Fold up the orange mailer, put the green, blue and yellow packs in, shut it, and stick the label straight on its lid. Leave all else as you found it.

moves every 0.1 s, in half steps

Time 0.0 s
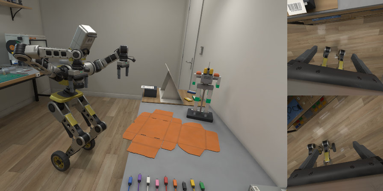C519 R403585498500600500460500409110e332531488 L463577573500600500459500409110e452534643

hold
R500494500 L500494500
R500482500e500482500 L500482500e500482500
R500466500e500464500 L500466500e500464500
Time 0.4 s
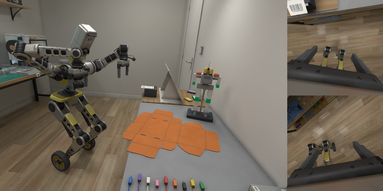C519 R403582498500600500460500409110e332529488 L463574573500600500459500409110e452533643

R500454500e500456500 L500454500e500456500
R500448500e500456503 L500448500e498456499
R500454500e500458503 L500454500e498458499
R500462500e500462500 L500462500e500460500
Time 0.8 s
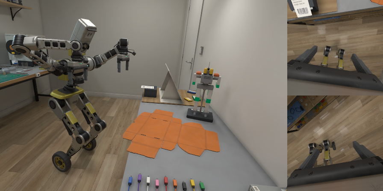C519 R403571498500600500460500409110e332519489 L463564573500600500459500409110e451523643

R500462500e501462498 L500464500e500462500
R500464500e500462500 L500464500e502462501
R500474500e500464497 L500474500e503466503
L500488500
